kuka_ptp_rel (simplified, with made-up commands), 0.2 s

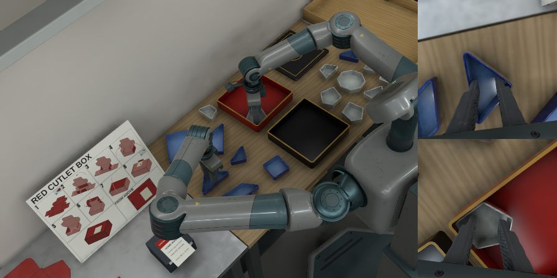R joints 98 3 -103 80 -80 79 19, 618 85 916, 0 0 -100, 83 -56 0, 37. L joints 113 63 -122 118 -87 75 -32, 508 377 902, 0 0 -100, 99 10 0, 28. Torso joints 663. Base. Camera -387 722 2419, 55 -23 -80, -56 -81 -15

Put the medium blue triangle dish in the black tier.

R: PTP_REL {A1 1.39, A2 0.29, A3 0.78, A4 0.20, A5 1.18, A6 1.18, A7 -0.17}
R: GRIP(0.0)
L: PTP_REL {A1 1.89, A2 0.21, A3 0.99, A4 0.17, A5 1.93, A6 2.08, A7 -0.28}
L: GRIP(32.8)
